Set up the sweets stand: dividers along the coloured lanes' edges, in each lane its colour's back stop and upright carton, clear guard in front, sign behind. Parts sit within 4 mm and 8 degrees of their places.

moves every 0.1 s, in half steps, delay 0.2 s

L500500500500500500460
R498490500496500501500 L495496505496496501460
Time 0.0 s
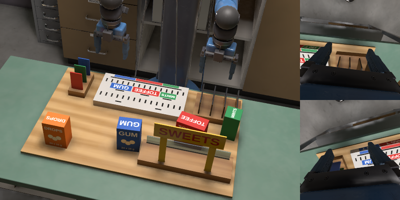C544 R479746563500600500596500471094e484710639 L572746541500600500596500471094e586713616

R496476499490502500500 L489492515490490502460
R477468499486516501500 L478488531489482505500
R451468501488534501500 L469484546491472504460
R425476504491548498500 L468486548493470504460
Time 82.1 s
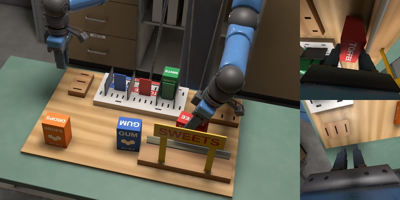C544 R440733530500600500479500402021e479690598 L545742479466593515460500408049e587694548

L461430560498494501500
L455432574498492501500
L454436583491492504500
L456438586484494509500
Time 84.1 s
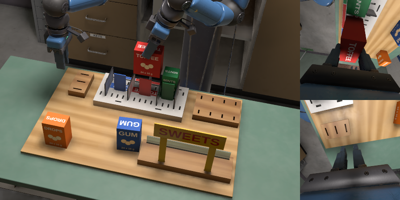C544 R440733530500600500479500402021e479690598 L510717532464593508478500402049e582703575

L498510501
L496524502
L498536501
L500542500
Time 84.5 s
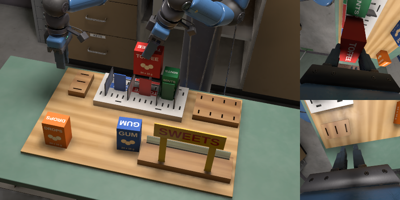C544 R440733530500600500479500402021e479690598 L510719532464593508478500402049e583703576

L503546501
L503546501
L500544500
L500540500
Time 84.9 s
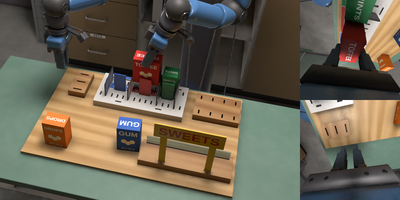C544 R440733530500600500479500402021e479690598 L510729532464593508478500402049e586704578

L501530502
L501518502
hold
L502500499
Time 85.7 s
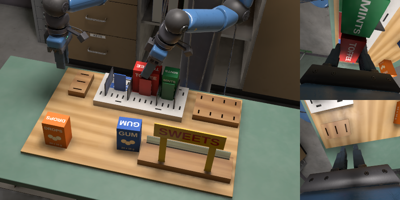C544 R440733530500600500479500402021e479690598 L510738532464593508478500402049e588705580

L501500502500500500500
hold
hold
hold
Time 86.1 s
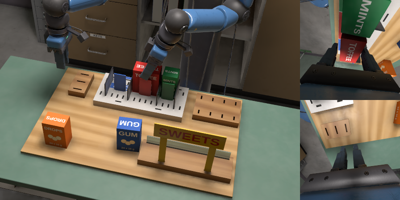C544 R440733530500600500479500402021e479690598 L510738532464593508478500402066e588705580

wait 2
L502484499
L506468499
L507454497
L506448489499500498508
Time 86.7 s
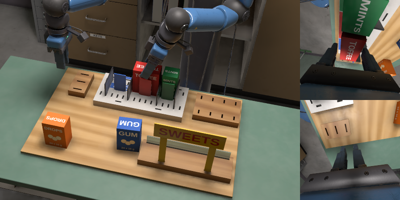C544 R440733530500600500479500402021e479690598 L511735532464593508479500402066e587705580

L499458465498498496500
L492474440500498496500
L483488415499496494500
L476500399498496492500
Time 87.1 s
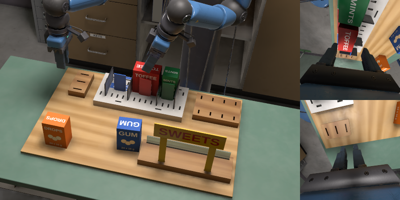C544 R440733530500600500479500402021e479690598 L511726525466594507479500402074e582703573

L475506393498496490500
L477506392498494490500
L476506394497494493500
L477508396497494493500
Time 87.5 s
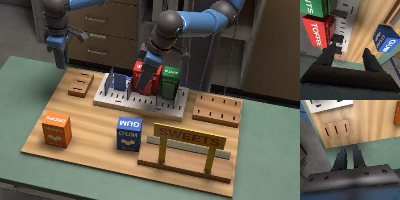C544 R440733530500600500479500402021e479690598 L505727502472596506483501401074e571695557

L477510403497496493500
L479512411497496493500
L484514431497496495500
L489514452498496495500
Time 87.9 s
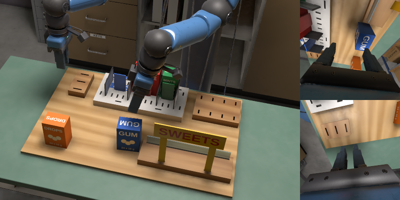C544 R440733530500600500479500402021e479690598 L500729480477597504486500401074e561682541

L495514474
L498512490
L501508497
hold
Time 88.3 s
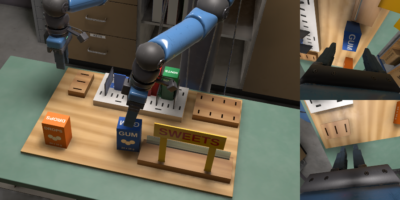C544 R440733530500600500479500402021e479690598 L499732473480598503488500401074e558675536

hold
hold
hold
L498510501
L496522502
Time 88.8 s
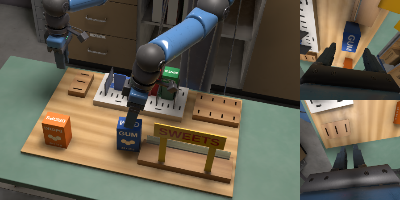C544 R440733530500600500479500402021e479690598 L499733473480598502488500401074e558676536

L496532502
L496536500
L496536500
L498534501500500500486
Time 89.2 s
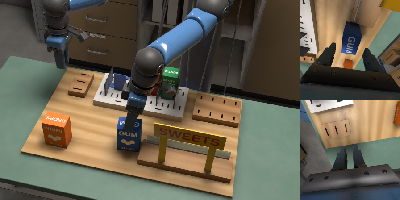C544 R440733530500600500479500402021e479690598 L498738473480598502488500401074e557674535

L498524501
L498512501
L500504500
L501502502
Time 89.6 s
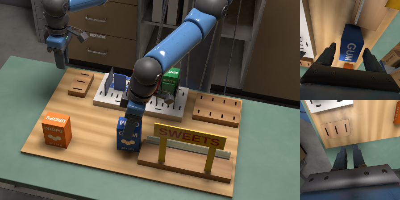C544 R440733530500600500479500402021e479690598 L497745473480598503488500401074e557673534

hold
L500500500500500500487
hold
L500498500
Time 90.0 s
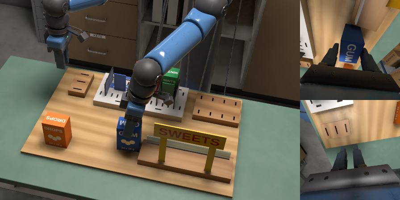C544 R440733530500600500479500402021e479690598 L497745473480598502488500401053e556673535

L500498500500500500497
L500498500500500500497
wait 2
L501484502
L499466507
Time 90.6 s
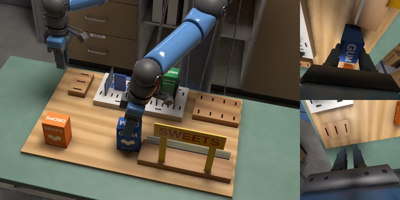C544 R440733530500600500479500402021e479690598 L497745473480598502488500401049e556673534

L495452527500502500500
L493442552
L491438572500502500500
L490438584500504500500
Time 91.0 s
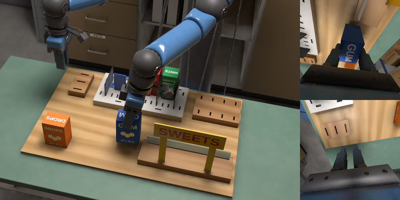C544 R440733530500600500479500402021e479690598 L496736479480598503487500401049e558679540

L488440594500506500500
L488442598
L486442599502504499500
L488444598500504500500
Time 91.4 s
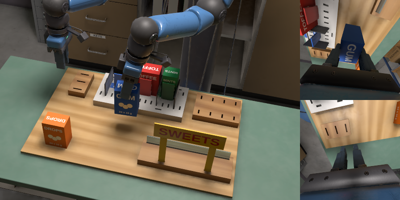C544 R440733530500600500479500402021e479690598 L494722498480598503484499401049e560687551

L493448596494504507500
L499452593490504516500
L502460596489504518500
L499470595492506517500
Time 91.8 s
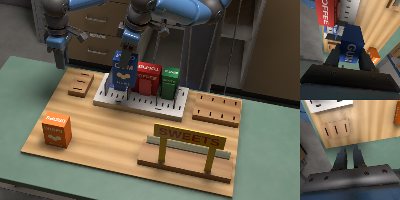C544 R440733530500600500479500402021e479690598 L492711519474597499482494402049e562694563

L495496579499504507500
L486522557505502496500
L483538530509502487500
L484542509510502484500
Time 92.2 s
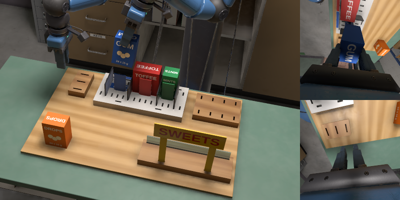C544 R441733530500600500479500402021e479690598 L491710536469595497480491403049e567698572

L489532501508500488500
L495518498504500494500
hold
L503498501502500499500
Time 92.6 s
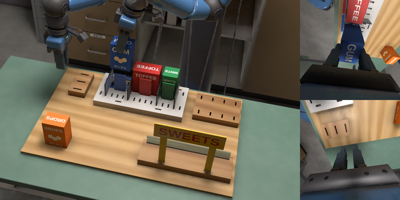C544 R440733530500600500479500402021e479690598 L489717537478598503478498402049e564697571

hold
hold
hold
hold
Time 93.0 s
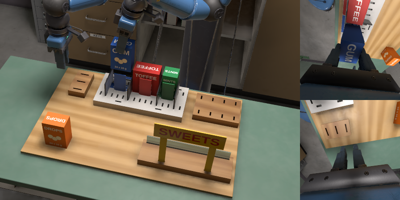C544 R440733530500600500479500402021e479690598 L489717537479598504478499402049e563696570

L500500500
L500500500
hold
hold
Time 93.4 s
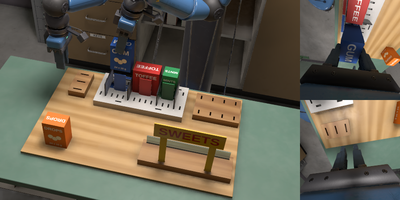C544 R440733530500600500479500402021e479690598 L489718537479598504478499402049e563696570

L500512500
L498528501
L500540500
L500544500
L501546502501500497500
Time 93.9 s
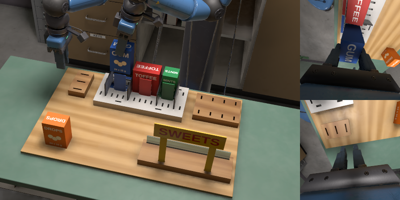C544 R440733530500600500479500402021e479690598 L488722537479598504478499402049e565697571

L501544502
L500544500
L500540500
L502530499
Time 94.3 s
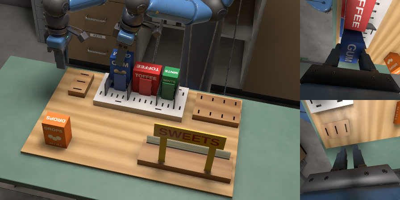C544 R440733530500600500479500402021e479690598 L488733537480598504478500402049e567698573

L500518500
L501508502
L501500502
hold
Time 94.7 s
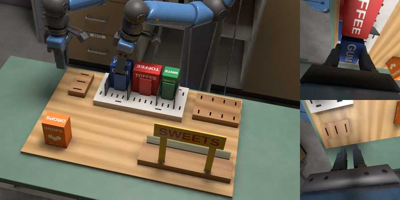C544 R440733530500600500479500402021e479690598 L488739537480598504478500402049e568699573

hold
L500500500500500500517
hold
hold
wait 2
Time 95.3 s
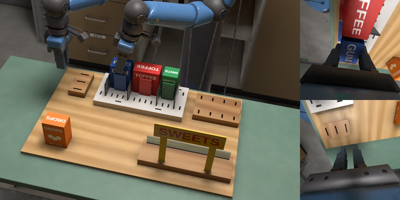C544 R440733530500600500479500402021e479690598 L488739537480598504478500402059e568699573

hold
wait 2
L502482499
L504464498
L509450496500496500500
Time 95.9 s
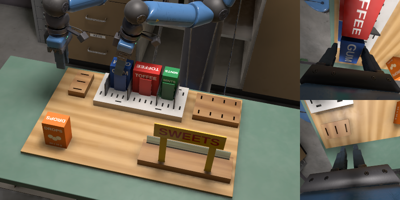C544 R440733530500600500479500402021e479690598 L488739537480598504478500402066e568699573

L517446490499490498460
L533460472498472496460
L548482456500452496460
L561500446502442495460
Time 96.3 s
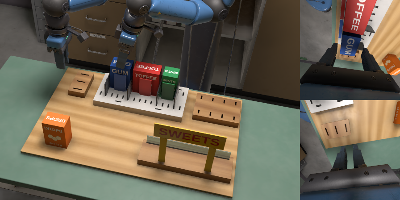C544 R440733530500600500479500402021e479690598 L491728535480598502485499401066e568698572

L567508441502436495471
L568512438501434493500
L567512439501434493500
L567512441502434495500
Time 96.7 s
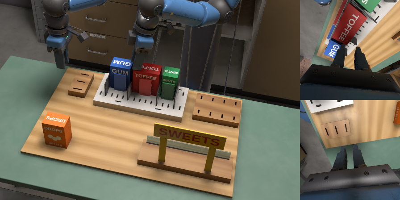C544 R440733530500600500479500402021e479690598 L505728523485599495530500405026e573700570

L568512442502434495500
L568512442502434495500
L568512442505436496500
L567510441505436497500
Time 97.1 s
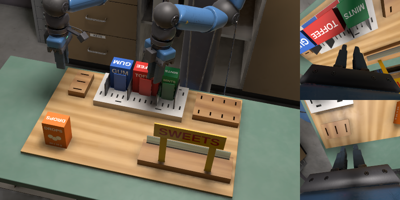C544 R440733530500600500479500402021e479690598 L520731509492599491573500432020e577700567

L566510441505434497500
L566512443504434498500
L566512443504434498500
L566510443506434499500
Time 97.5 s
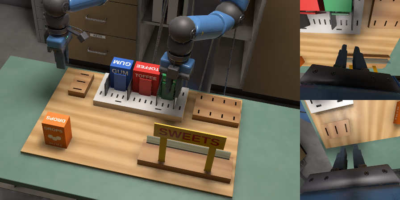C544 R440733530500600500479500402021e479690598 L535733496498600494597500476020e580699562

L566510443504434500500
L566512443504434500500
L565510444505436502500
L565510444503436503500
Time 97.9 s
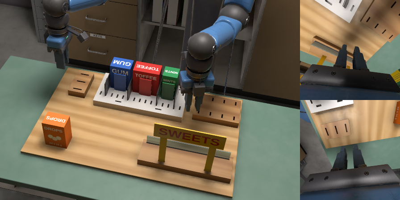C544 R440733530500600500479500402021e479690598 L550736484501600498597500526020e583697554

L564510442503434503500
L564510442503434503500
L564512442503436503500
L559514447502438504500
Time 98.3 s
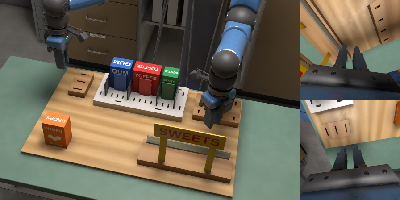C544 R440733530500600500479500402021e479690598 L564739471499600502572500570020e587692544

L553514452500444504500
L543514460500456504500
L533516472501468502500
L518516483500480500500
